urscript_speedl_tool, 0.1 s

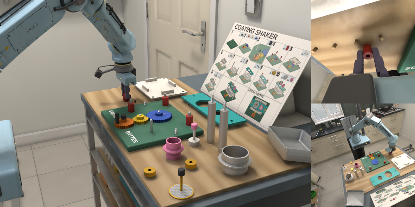R -126 468 1253, 0 100 0, 41 0 -91, 20. Camera 1367, -1 38 93, 100 2 0

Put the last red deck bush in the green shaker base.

speedl(in_tool([-0.003, -0.002, -0.071, 0.00, 0.00, 0.00]), a=5)
rq_move(255)
